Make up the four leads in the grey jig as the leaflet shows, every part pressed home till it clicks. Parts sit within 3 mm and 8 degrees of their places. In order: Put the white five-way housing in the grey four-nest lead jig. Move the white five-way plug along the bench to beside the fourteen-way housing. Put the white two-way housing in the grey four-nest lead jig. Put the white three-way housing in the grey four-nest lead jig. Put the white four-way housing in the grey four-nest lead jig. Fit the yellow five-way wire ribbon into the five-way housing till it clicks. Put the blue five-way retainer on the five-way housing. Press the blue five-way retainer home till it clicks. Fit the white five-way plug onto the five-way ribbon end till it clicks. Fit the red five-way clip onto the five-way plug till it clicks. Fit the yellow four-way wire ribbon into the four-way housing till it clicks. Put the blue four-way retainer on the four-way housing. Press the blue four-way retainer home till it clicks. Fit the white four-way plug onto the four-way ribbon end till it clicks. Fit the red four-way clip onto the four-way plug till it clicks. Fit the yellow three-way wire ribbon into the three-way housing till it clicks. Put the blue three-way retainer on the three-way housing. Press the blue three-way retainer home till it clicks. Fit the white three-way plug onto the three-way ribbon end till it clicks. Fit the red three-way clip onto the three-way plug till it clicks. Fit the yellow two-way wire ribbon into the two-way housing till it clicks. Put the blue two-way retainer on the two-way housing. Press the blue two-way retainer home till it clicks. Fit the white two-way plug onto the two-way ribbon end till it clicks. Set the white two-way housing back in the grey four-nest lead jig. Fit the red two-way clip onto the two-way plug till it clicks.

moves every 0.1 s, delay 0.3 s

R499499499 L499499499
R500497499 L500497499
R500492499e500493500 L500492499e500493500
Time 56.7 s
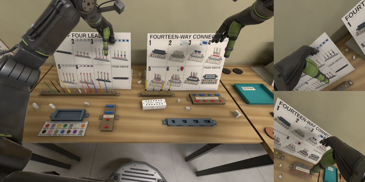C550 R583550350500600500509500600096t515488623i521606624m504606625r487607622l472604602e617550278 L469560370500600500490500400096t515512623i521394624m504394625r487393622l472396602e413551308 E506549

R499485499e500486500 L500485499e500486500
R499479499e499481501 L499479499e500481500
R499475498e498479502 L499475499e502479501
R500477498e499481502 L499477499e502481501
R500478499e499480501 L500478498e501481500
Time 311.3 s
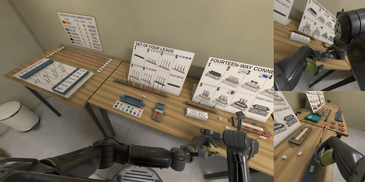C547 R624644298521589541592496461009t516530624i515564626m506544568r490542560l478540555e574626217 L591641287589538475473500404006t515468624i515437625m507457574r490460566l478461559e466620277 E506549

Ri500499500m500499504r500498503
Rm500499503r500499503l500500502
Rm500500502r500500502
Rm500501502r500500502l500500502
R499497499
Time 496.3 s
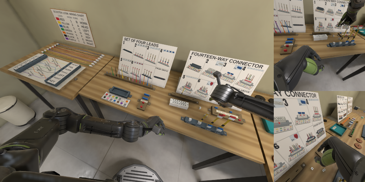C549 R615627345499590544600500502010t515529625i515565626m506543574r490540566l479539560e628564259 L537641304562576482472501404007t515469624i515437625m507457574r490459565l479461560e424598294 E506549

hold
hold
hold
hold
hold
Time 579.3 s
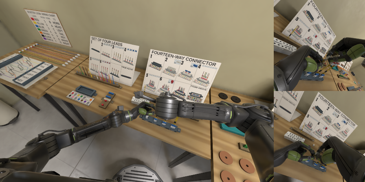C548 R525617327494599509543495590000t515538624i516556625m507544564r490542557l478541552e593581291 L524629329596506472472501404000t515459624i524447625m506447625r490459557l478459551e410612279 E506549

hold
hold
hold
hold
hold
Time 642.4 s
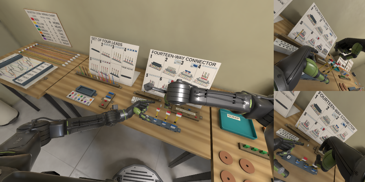C548 R535613331500600500537500593007t518531606i518563608m506544574r490540566l478539560e602569290 L518629331596506473473501404072t515512623i515395624m506456574r490460566l479461559e404601289 E506549

R502499504 L499498504500500503500t500488502i500518502
R506499512 L498495510502501508500t500488501
R507499515 L498493515504501512500t500487500i500513500
R506499514 L498492520505500515500t500492500i500510500
R504499508 L497491522505500517500i500511500
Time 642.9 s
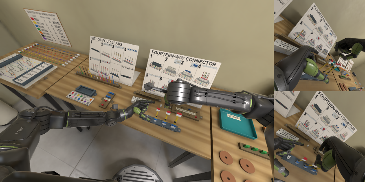C548 R536612332500600500537500593007t518531606i518563608m506544574r490540566l478539560e602569290 L518629332596507473473501404066t515509624i515402625m506456574r490460566l479461559e404593297 E506549

L497490523505501517500t500496498i500512500
L498489522505501517500t500490500i500512500
L498490522505500518500t500489500i500512500
R500499499 L498489522505500518500t500489500i500506500
L498489522505500517500t500490500i500505500
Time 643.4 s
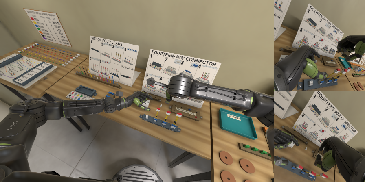C548 R538612338500600500537500593007t518531606i518563608m506544574r490540566l478539560e603568289 L516626344588539474471501404038t515494624i515425626m506456574r490460566l479461559e403584302 E506549

L498489522505501517500t500490500
L498490522505501517500t500489500
L498490522506500517500t500497499i500505498r500500499
L498490521506500517500t500499500i500501500
L499489521506501518500t500498499i500503499
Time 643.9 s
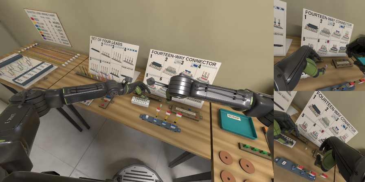C548 R538612338500600500537500593007t518531606i518563608m506544574r490540566l478539560e603568289 L514621357571567478470500405016t515477625i515435626m506457574r490460566l479461559e408575309 E506549

L499489522506501518500t500491498i501507498m500500498r500499498l500500499
L499490522505500517500t501485497i502513496m500500497r500500497l500500497
L499491522505500517500t501488497m500500497
L499496518506500516500t499505502i498491503m500500502r500500502l500500501
L499504513506500515500m500500502r500500502l500500502
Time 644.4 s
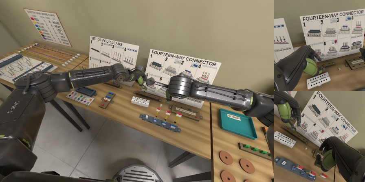C548 R538612337500600500537500593007t518531606i518563608m506544574r490540566l478539560e602568289 L512617370545588486469501405004t515469623i516442624m506456573r490460565l479461559e418564316 E506549

L500511507504500510500i498490502m500500502
L500513502502500505500m500500501r499500501l500500501
L499510499i500499500
hold
hold
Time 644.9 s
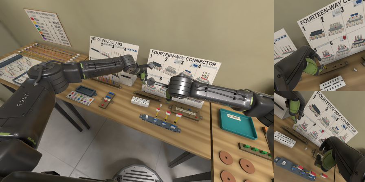C548 R538612337500600500537500593007t518531606i518563608m506544574r490540566l478539560e602568289 L511619378522597494469501405009t515470624i515437625m506456574r491460565l479461559e427561319 E506549

L500499498
hold
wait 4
L500506499500501500500
L500514499
L500520499500501500500
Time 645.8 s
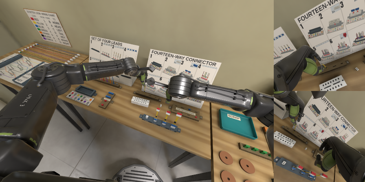C548 R538612337500600500537500593007t518531606i518563608m506544574r490540566l478539560e602568289 L511621378521598494469501405010t515471625i515436626m506456574r490460566l478461559e427562319 E506549

L499524499
L499526499e506512498
L499525499
L500521499
L500516498
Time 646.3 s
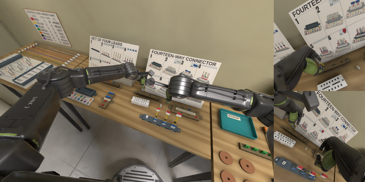C548 R538612337500600500537500593007t518531606i518563608m506544574r490540566l478539560e602568289 L511630378521598493468500405010t515471625i515436626m506456574r490460566l478461559e429567318 E506549

L499508498
L499501499
hold
hold
Lt500494500i500505500
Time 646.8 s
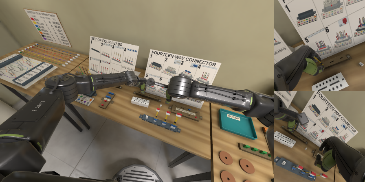C548 R538613337500600500537500593007t518531606i518563608m506544574r490540566l478539560e602568289 L511641378521598493468501405010t515471625i515436626m506456574r490460566l478461559e431572317 E506549

hold
Lt500494500i500506500
Lt500495500i501506500
Lt500495500i501506500
Lt500495500i501506500
Lt500495500i500505500
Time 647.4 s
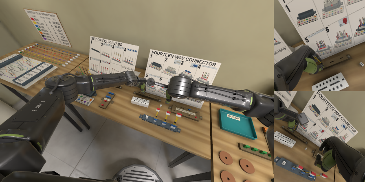C548 R538613337500600500537500593007t518531606i518563608m506544574r490540566l478539560e602568289 L511641378521598493468501405001t515465625i516442626m506456574r490460566l478461559e431572317 E506549

Lt501496498i501505498m500500499
Lt501494497i501506497m500500497r500500497l501500497
hold
Li500502499m500500497r500500497
L500498498m500500497r500500497l500500498
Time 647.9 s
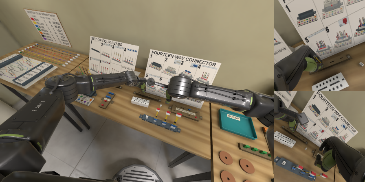C548 R538613337500600500537500593007t518531606i518563608m506544574r490540566l478539560e602568289 L511641378521598494468501405000t515462625i516447626m506456574r490460566l478461559e431572317 E506549

L500493498
L500487499m500500497r500499498l500499498
L499484499
L498484497
L492485487m500500499r500499499l500500499
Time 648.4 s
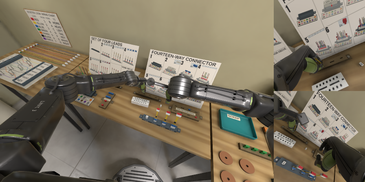C548 R538613337500600500537500593007t518531606i518563608m506544574r490540566l478539560e602568289 L511639378521598494468501405000t515463625i517449625m506456569r490460561l478460555e431571317 E506549

L487487474e475492496
L481491464501500499500e466493492
L478495457
L479497453
L482497452500499500500
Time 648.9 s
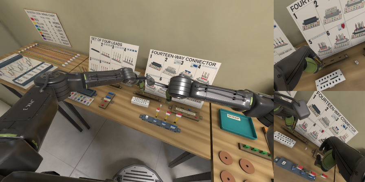C548 R538613337500600500537500593007t518531606i518563608m506544574r490540566l478539560e602568289 L508632372521598494468501405000t515463625i517449625m506456567r490459560l478460554e424568317 E506549

L490495452
L500493454500500500500e488504493
L517490462500500500500e508502504
L532490471500500500500e525504512
L535498478500500500500e531509512
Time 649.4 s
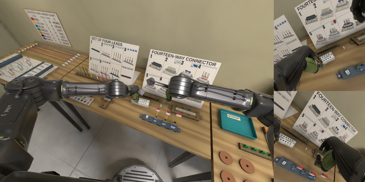C548 R538613338500600500537500593007t518531606i518563608m506544574r490540566l478539560e603568289 L499630348522597496469503405000t515463625i517449625m506456567r490459559l478460554e407569310 E506549

L528509483e528512508
R500499499 L516515489
L505515495
L499509498
hold
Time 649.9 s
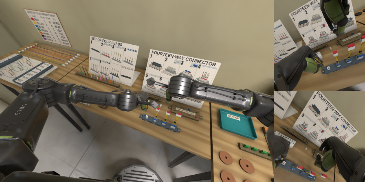C548 R538613338500600500537500593007t518531606i518563608m506544574r490540566l478539560e602568289 L512629334523597497470504405000t515463625i517449625m506456567r490459559l478460554e417573314 E506549

hold
hold
hold
hold
hold
L499500500501498500500
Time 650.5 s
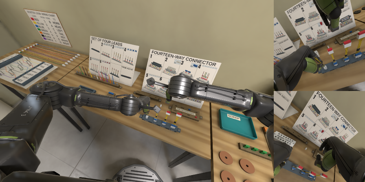C548 R538613338500600500537500593007t518531606i518563608m506544574r490540566l478539560e602568289 L513633333523597496469504405000t515463625i517449625m506456567r490459559l478460554e419576313 E506549

L499501501501496500500
L500501501500496500500
L500501501500497500500t502492498i500501499r500499499
L500500500500498500500
hold
hold
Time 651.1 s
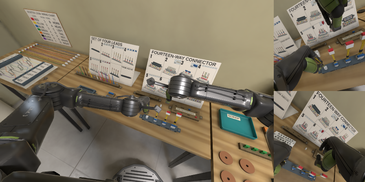C548 R538613338500600500537500593007t518531606i518563608m506544574r490540566l478539560e602568289 L513634333523597498474504403000t515463625i517449625m506456567r490459559l478460554e419577313 E506549

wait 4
L500500498500502500500
L500501497500503500500
hold
hold
hold
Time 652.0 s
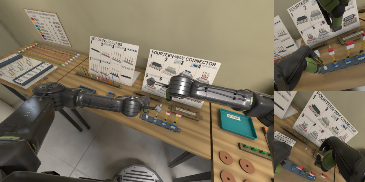C548 R538613338500600500537500593007t518531606i518563608m506544574r490540566l478539560e602568289 L513634333523597498474504403000t515463625i517449625m506456567r490458559l478460554e420577313 E506549

hold
hold
hold
L499499500500501500500
L499498501
L499498500500501499500
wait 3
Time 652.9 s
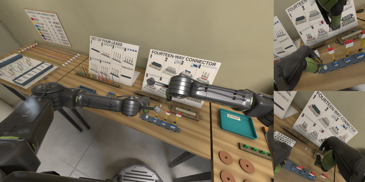C548 R538613338500600500537500593007t518531606i518563608m506544574r490540566l478539560e602568289 L513634333523597497472504404000t515463625i517449625m506456567r490458559l478460554e419577313 E506549

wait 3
L499500500500499500500
L499500501
L500501500501499500500
L500501499
L499503498
L499504499
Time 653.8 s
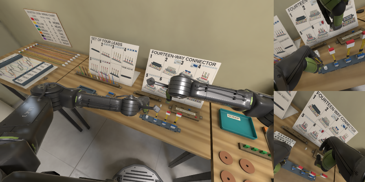C548 R538613338500600500537500593007t518531606i518563608m506544574r490540566l478539560e602568289 L513635334524597498473504404000t515463625i517449625m506456567r490458559l478460554e419578313 E506549

L499505499
L499505499
hold
L500501499
hold
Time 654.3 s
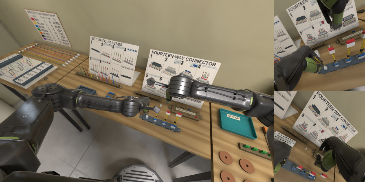C548 R538613338500600500537500593007t518531606i518563608m506544574r490540566l478539560e602568289 L513636334524597498473505404000t516463625i517449625m506456567r490458559l478460554e419579312 E506549

hold
hold
hold
hold
hold
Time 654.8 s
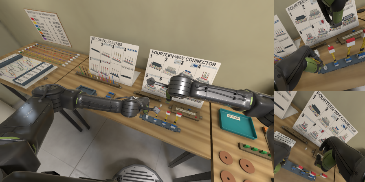C548 R538613338500600500537500593007t518531606i518563608m506544574r490540566l478539560e602568289 L513636334524597498473505404000t516463625i517449625m506456567r490458559l478460554e419579312 E506549

L500498499
L500495499
L500495499
hold
hold
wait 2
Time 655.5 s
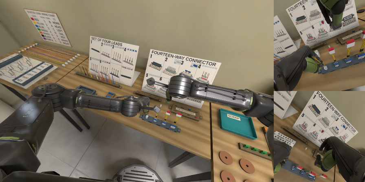C548 R538613338500600500537500593007t518531606i518563608m506544574r490540566l478539560e602568289 L513635334523597498473505404000t516463625i517449625m506456567r490458559l478460554e419578312 E506549

Lt500492497
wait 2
L500499499500501502500
L500499498499501504500
L501498498499501503500e507492505
L501498498500501503500e505494504
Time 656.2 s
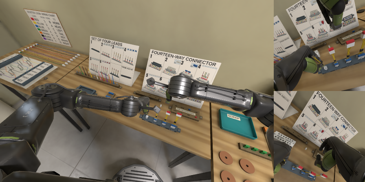C548 R538613338500600500537500593007t518531606i518563608m506544574r490540566l478539560e602568289 L513635334523597498473505404000t515463624i517449625m506456567r490458559l478460554e419578313 E506549

hold
hold
hold
hold
hold
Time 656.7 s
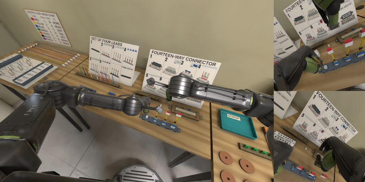C548 R538613338500600500537500593007t518531606i518563608m506544574r490540566l478539560e602568289 L513635333518598497471502404000t515463624i517449625m506456567r490458559l478460554e421576314 E506549

hold
L501500500500498500500
L501501500500496500500
L501501500500496500500
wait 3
L499499499
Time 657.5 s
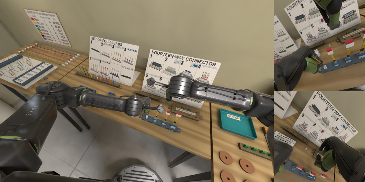C548 R538613338500600500537500593007t518531606i518563608m506544574r490540566l478539560e602568289 L514636334518598497475502403000t515463624i517449625m506456567r490458559l478460554e422577314 E506549

hold
hold
L499499498
L499499498500501500500
hold
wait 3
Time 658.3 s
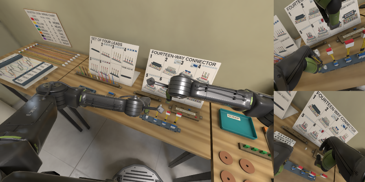C548 R538613338500600500537500593007t518531606i518563608m506544574r490540566l478539560e602568289 L513636333518598497475502403000t515463624i517449625m506456567r490458559l478460554e422577314 E506549

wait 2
L500500500
L500501500
L500502499
L499502499
L499503499
L499503499
L500502499
L500501499
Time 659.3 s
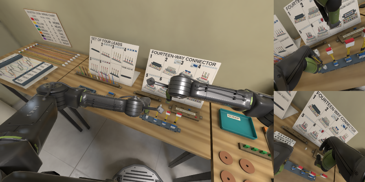C548 R538613338500600500537500593007t518531606i518563608m506544574r490540566l478539560e602568289 L514637334518598497475502403000t515463624i517449625m506456567r490458559l478460554e422578314 E506549

hold
hold
hold
hold
hold
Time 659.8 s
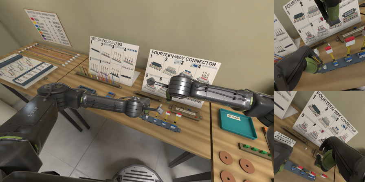C548 R538613338500600500537500593007t518531606i518563608m506544574r490540566l478539560e602568289 L514638334518598497475502403000t515463624i517449625m506456567r490458559l478460554e423578313 E506549

Lt502493498i500500499
Lt501494499r500501501
Lm500500501r500501502l501500501
Lt501495499i500499500m500500502
Lr500500502l501500502
Lm500500502
Lt500496499
Lt500499500m500500499l500500499
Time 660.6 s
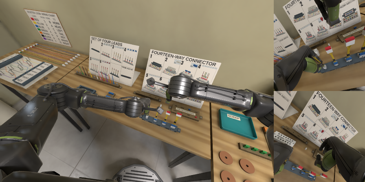C548 R538613338500600500537500593007t518531606i518563608m506544574r490540566l478539560e602568289 L514638334518598497475502403000t515463625i517449625m506456568r490459561l479460555e423578314 E506549

Lt500501500m500500499r500500499
Lt500503500i499497501
Lt500504499i499494501
Lt500507499i498485501m500500503r500500502l500500502
Lt500503500m500500504r500501503l500501503
Lt500498500i499495499m500500504
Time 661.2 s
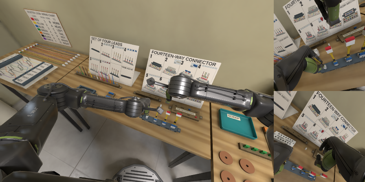C548 R538613338500600500537500593007t518531606i518563608m506544574r490540566l478539560e602568289 L513638334518598497475502403000t515466625i517448626m506456568r490459561l479460555e422578314 E506549

Li500501499r500500502l500501502
Lm500500502r500500502l500500502
Lr500500502
L500497499
L500496499
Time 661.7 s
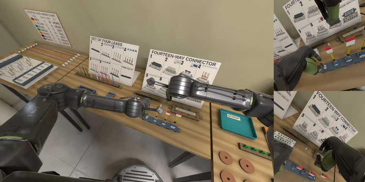C548 R538613338500600500537500593007t518531606i518563608m506544574r490540566l478539560e602568289 L513638334518598497475502403005t515467624i515439626m506456573r490459564l478461558e422578313 E506549

L500495499
L500495499
hold
hold
L499499499
hold
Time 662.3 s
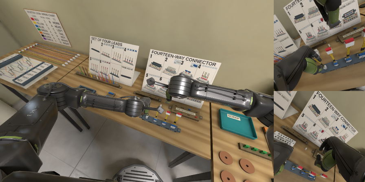C548 R538613338500600500537500593007t518531606i518563608m506544574r490540566l478539560e602568289 L514637334518598497475502403004t515467624i515439626m506456574r490460566l478461559e423578314 E506549

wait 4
L500499499500502498500
L500500498499503497500
L499500498499503498500
L499499499499502498500
L499499499
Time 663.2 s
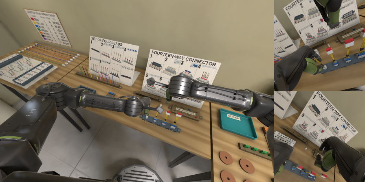C548 R538613338500600500537500593007t518531606i518563608m506544574r490540566l478539560e602568289 L514637334520598497473502404004t515467624i515439626m506456574r490460566l478461559e422578313 E506549

hold
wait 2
Lt500495500i501506500
hold
Lt500495500i501506500
Lt500495500i501506500
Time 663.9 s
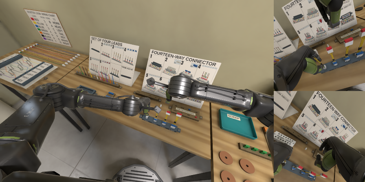C548 R538613338500600500537500593007t518531606i518563608m506544574r490540566l478539560e602568289 L514637333522597495471502404004t515467624i515440626m506456574r490460566l478461559e420578313 E506549

Lt500495500
Lt500497499i500504499
Lt501493497i501508497m500500498r500500499l501500499
Lt501489495i502512495m500500497r500500497l501500497
Lt501488495m500500497
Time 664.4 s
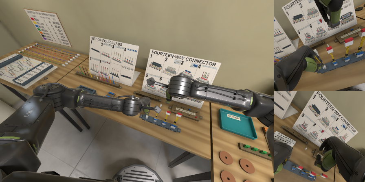C548 R538613338500600500537500593007t518531606i518563608m506544574r490540566l478539560e602568289 L514637333522597495471502404000t515461625i517446626m506456574r490460566l478461559e420578313 E506549

Li502511496m500500497r500500497l501500497
Lt502488496m500500497r500500497
Lm500500497l500500498
Li502512495m500500497r500500497l500500498
Lt503482493i503519491m500500497l500499498
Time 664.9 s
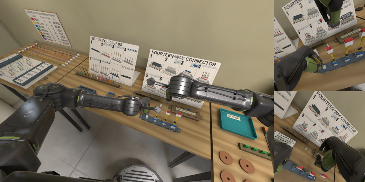C548 R538613338500600500537500593007t518531606i518563608m506544574r490540566l478539560e602568289 L514637333522597495471502404000t515461624i517447626m506456571r490460563l479461556e420578313 E506549

L499499498t504473488i505527486m500500497r500499498l500499498
L499500498m500500497r500499498
L499501498t505472487m500499498l500499499
L499502498m500499498r499499498l500499499
L499503499l500499499
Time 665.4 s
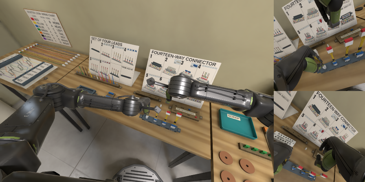C548 R538613338500600500537500593007t518531606i518563608m506544574r490540566l478539560e602568289 L514637333522597495471502404000t514460624i517448625m507456566r490460559l479460553e420578313 E506549

L499503499
Lr500498499
hold
hold
hold
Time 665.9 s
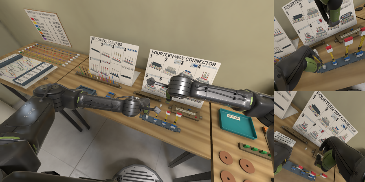C548 R538613338500600500537500593007t518531606i518563608m506544574r490540566l478539560e602568289 L514637333522597495471502404000t514459624i516448625m507455563r490458556l478458551e420579313 E506549

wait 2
L498505498t506472486i506529484e501499501
L498506498t506471486
L498508497
L498509497
hold
L498509498
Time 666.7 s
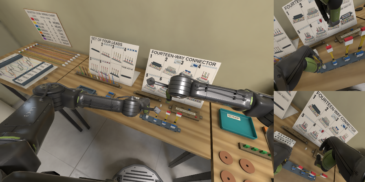C548 R538613338500600500537500593007t518531606i518563608m506544574r490540566l478539560e602568289 L514637333522597496471502404000t514459624i517448625m507455563r490457556l478458551e420578313 E506549

hold
hold
L498506498t505474488i505526486
L499503499t505480492i504521491
L500501499t505484494i503517493
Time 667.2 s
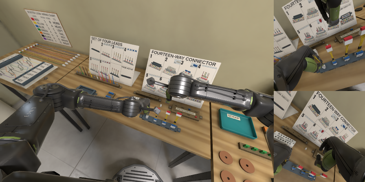C548 R538612338500600500537500593007t518531606i518563608m506544574r490540566l478539560e602568290 L514638333523597496471503404000t515459624i517448625m507455563r490457556l478458551e420578313 E506549

L500500499t504487496i502514495
L500500498t503489496i502512495
L500500498t503490497i502510497
Lt503491497i501508497
Lt503492497
